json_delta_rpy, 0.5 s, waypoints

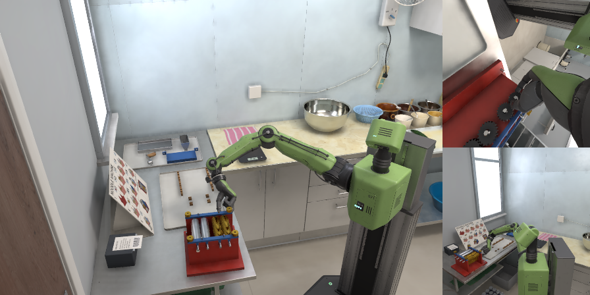R 500 -450 958, 81 43 -40, -58 71 -41, 8, tips 15 37 124, 15 76 126, 7 45 63, -10 43 56. Base. Camera 1316 470 1973, -58 -65 -49, -73 68 -3

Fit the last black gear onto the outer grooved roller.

{"arm": {"position": {"x": 0.2, "y": 0.0, "z": 0.2}, "rotation": {"roll": 0.1, "pitch": 0.0, "yaw": 0.1}, "grip": 0.38, "thumb": {"thumb_x": -0.1, "thumb_y": -26.4, "thumb_z": 0.9}, "index": {"index_x": 0.1, "index_y": 17.4, "index_z": -0.1}, "middle": {"middle_x": 0.0, "middle_y": -1.0, "middle_z": 6.0}, "ring": {"ring_x": 0.0, "ring_y": -2.0, "ring_z": 6.0}}, "base": {"forward": 0.1, "left": 0.0, "turn_left": 0.0}}
